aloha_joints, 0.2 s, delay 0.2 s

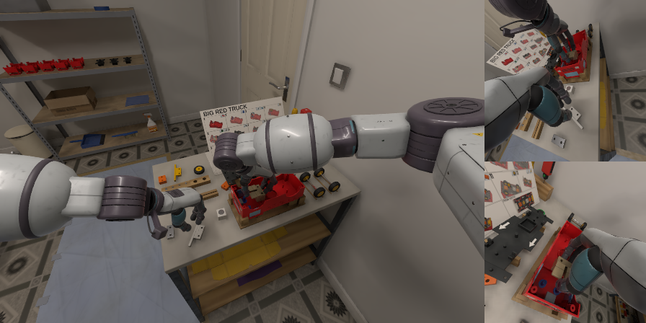R joints 109 23 -106 102 65 -102 147, 675 -40 103, -3 5 -100, 41 -91 -6, 49, tips 22 22 153, 34 92 155, 9 92 154. L joints 121 65 -124 136 40 -44 59, 526 166 121, 0 -1 -100, -83 55 0, 13, tips 22 -41 153, 33 -74 155, 9 -75 154. Torso joints 487. Base. Camera 196 2 660, 76 2 -66, 2 -100 0
[2.104, 1.128, -2.163, 2.368, 0.695, -0.765, 1.025, 0.11, 0.022, -0.041, 0.153, 0.033, -0.074, 0.155, 0.009, -0.075, 0.154, 1.904, 0.398, -1.856, 1.785, 1.137, -1.783, 2.564, 0.42, 0.022, 0.022, 0.153, 0.034, 0.092, 0.155, 0.009, 0.092, 0.154, 0.487, 0.000, 0.000, 0.000]

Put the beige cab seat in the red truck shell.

[2.104, 1.128, -2.164, 2.368, 0.696, -0.765, 1.024, 0.11, 0.022, -0.042, 0.153, 0.033, -0.074, 0.155, 0.009, -0.075, 0.154, 1.893, 0.395, -1.860, 1.778, 1.127, -1.777, 2.566, 0.29, 0.024, 0.039, 0.150, 0.033, 0.082, 0.153, 0.009, 0.082, 0.152, 0.487, 0.000, 0.000, 0.000]
